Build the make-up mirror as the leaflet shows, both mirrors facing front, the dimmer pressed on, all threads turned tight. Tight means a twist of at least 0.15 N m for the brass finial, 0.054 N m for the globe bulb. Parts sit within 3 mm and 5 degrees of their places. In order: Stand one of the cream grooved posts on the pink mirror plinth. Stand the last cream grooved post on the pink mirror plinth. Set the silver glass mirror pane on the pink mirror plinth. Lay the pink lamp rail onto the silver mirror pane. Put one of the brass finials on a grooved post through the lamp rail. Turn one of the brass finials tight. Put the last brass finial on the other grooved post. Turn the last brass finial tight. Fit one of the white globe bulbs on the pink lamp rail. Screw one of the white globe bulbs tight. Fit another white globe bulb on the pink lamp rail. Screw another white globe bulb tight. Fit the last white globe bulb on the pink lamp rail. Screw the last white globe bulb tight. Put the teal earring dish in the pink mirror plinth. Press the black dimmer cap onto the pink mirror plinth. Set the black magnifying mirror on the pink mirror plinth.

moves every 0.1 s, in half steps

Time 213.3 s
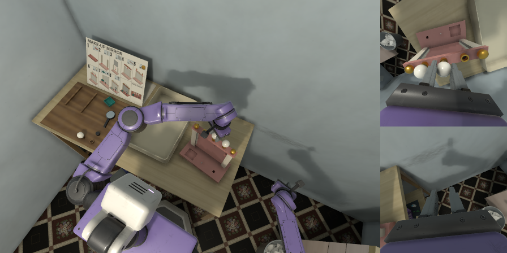C564 R626752306544571555578501437030e591692195 L537716347500600500449500586034e454669340

L500512500500492500500e502548512
L500510500500494500500e504534507
Le502520503
L500504500500498500500
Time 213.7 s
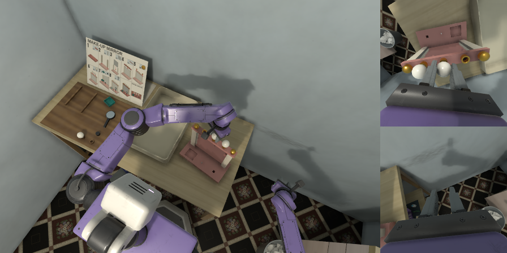C564 R626752306544571555578501437030e591692195 L537718348500600500446500584034e454676342

hold
hold
L500506500500544500500
L500506500500590500500
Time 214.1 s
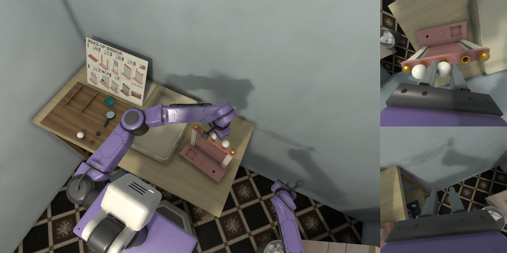C564 R626752306544571555578501437030e591692195 L537718348500600500450500586034e454676342

L500506500500626500500
L500506500501634502500
L498506501501634502500
L498506501499634503500
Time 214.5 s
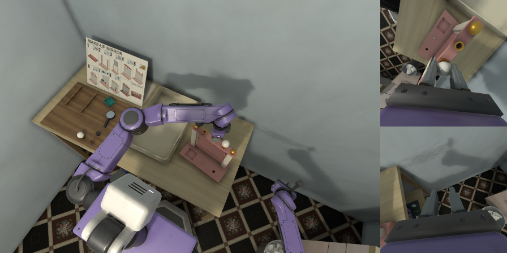C564 R626752306544571555578501437030e591692195 L537718348500600500514500599034e454673342

L498506501498634501500
L500506500498634501500
L498506501500634500500
L498504501500636500500
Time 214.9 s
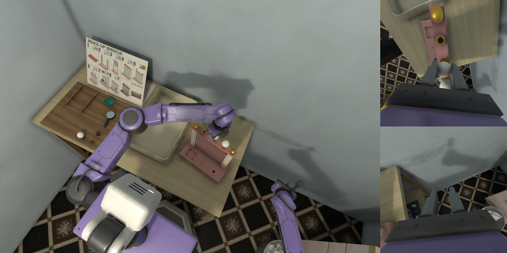C564 R626752305544571555578501437030e591692195 L537718347500600500581500558034e454671341

L498504501501636502500
L501506502501634502500
L501506502501634502500
L500504500498634501500
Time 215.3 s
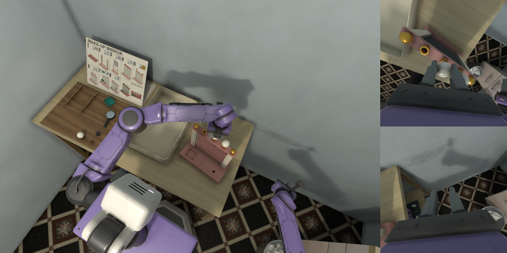C564 R626752306544571555578501437030e591692195 L537718348500600501596500472034e454669340

L500504500498634501500
L500504500498634501500
L500504500500636500500
L500504500500636500500
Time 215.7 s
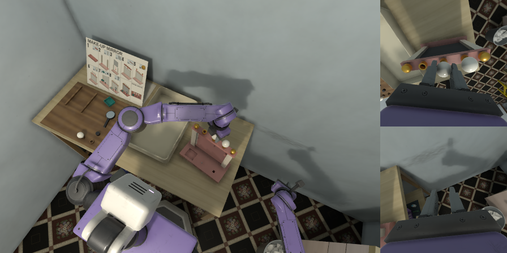C564 R626752306544571555578501437030e591692195 L537718348500600500555500416034e454667340

L500504500500636500500
L500504500498634501500
L500504500498634501500
L500504500500634500500
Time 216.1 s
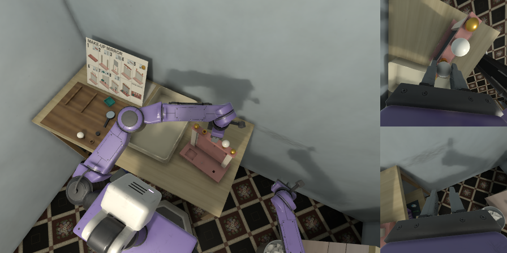C564 R626752306544571555578501437030e591692195 L537718348500600500476500403034e454666339

L500504500500634500500
L500504500500634500500
L500504500499634503500
L500504500499634503500
